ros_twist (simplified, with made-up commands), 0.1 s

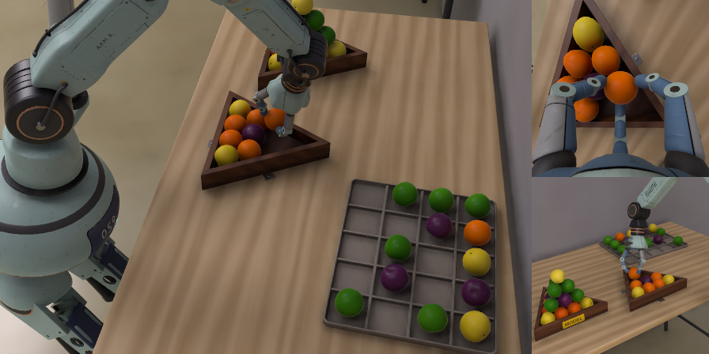R 346 324 86, -30 30 -91, 95 1 -31, 46, tips 0 -30 146, 27 16 146, -27 16 146. Base. Camera 614 -895 1113, -17 69 -70, 97 24 0

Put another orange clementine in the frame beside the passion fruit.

twist: {linear: {x: 0.000, y: -0.005, z: -0.071}, angular: {x: 0.00, y: 0.00, z: 0.00}}
gripper: {position: 0.031}
thumb: {thumb_x: 0.000, thumb_y: 0.000, thumb_z: 0.000}
index: {index_x: 0.000, index_y: 0.000, index_z: 0.000}
middle: {middle_x: 0.000, middle_y: 0.000, middle_z: 0.000}
cmd_vel: {linear: {x: 0.000, y: 0.000}, angular: {z: 0.00}}
